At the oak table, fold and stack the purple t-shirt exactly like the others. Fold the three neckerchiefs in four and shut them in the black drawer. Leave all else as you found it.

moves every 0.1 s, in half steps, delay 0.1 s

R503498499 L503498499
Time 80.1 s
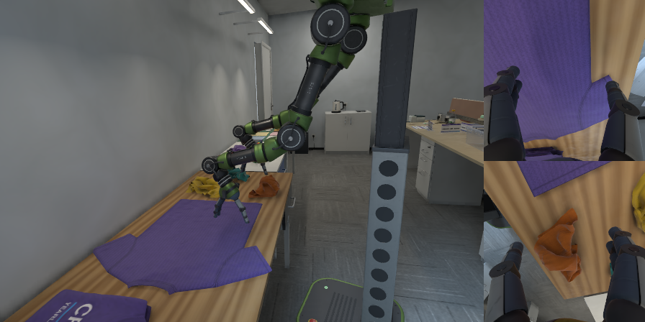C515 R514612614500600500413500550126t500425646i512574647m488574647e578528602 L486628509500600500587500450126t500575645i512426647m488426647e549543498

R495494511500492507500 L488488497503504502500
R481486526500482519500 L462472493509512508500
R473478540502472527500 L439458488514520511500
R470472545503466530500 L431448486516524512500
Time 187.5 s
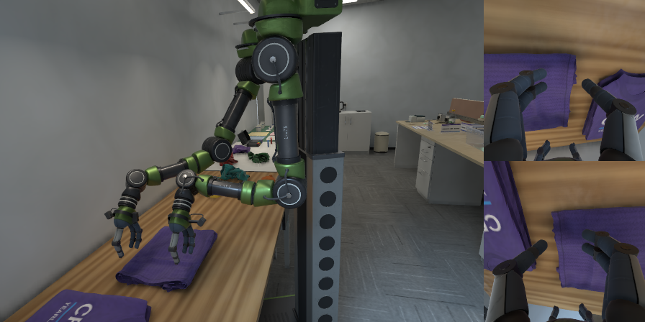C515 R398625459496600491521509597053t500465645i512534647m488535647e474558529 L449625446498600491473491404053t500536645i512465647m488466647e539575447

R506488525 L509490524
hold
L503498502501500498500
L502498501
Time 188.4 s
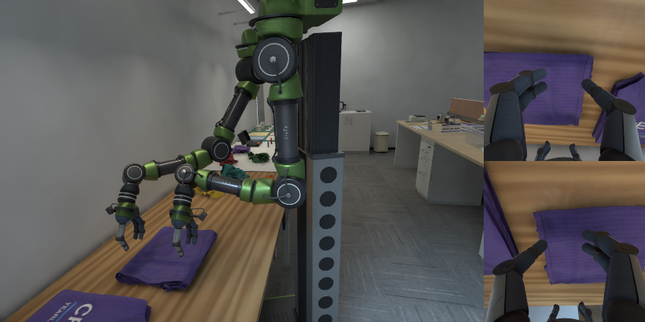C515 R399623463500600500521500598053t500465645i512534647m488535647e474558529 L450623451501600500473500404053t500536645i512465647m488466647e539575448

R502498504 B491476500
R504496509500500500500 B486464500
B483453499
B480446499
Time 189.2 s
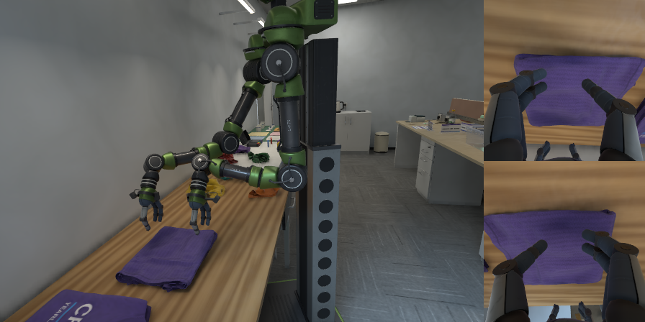C515 R408623502500600500521500598053t500465645i512534647m488535647e484558570 L460623489501600500473500404053t500536645i512465647m488466647e549575489

B483454499
B486463499
B490474500
B495487500
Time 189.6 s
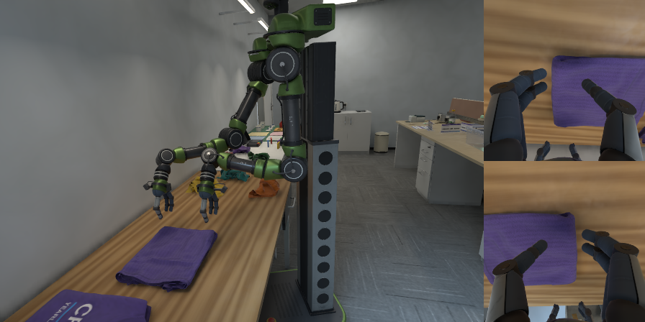C515 R413623522500600500521500598053t500465645i512534647m488535647e488558587 L464623509501600500473500404053t500536645i512465647m488466647e553575506

hold
hold
hold
hold
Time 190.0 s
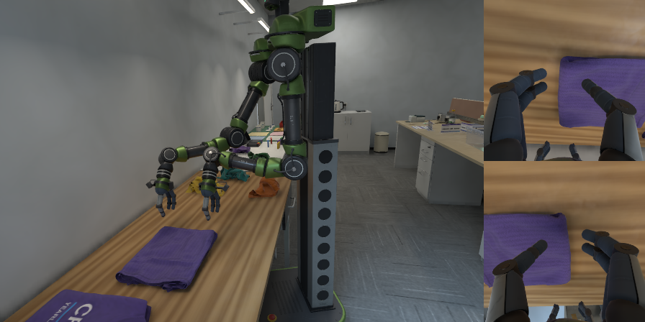C515 R413623523500600500521500598053t500465645i512534647m488535647e489558588 L465623510501600500473500404053t500536645i512465647m488466647e553575507

hold
hold
hold
hold
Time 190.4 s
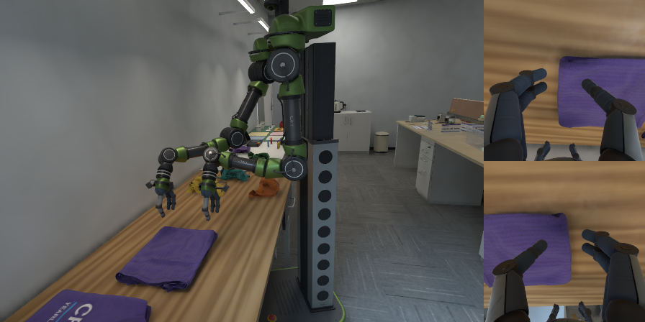C515 R413623524500600500521500598053t500465645i512534647m488535647e489558588 L465623510500600500473500404053t500536645i512465647m488466647e553575507

hold
R501516498493494503500 L499516497493496503500
R504532498485486505500 L498532499485494505500
R504546498480482506500 L496544500480492506500
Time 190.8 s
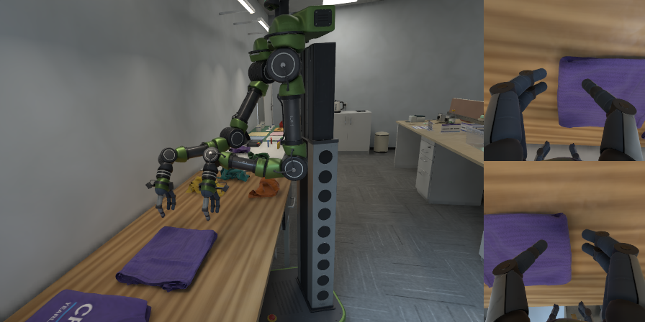C515 R413624523499600499519502598053t500465645i512534647m488535647e489558589 L465624510500600498474498404053t500536645i512465647m488466647e553575507

R504548498477480507500 L496548500477492507500
R502550497476480509500 L494548499477490507500
R502548497479482508500 L495548497479490508500
R502544497484488507500 L497542498
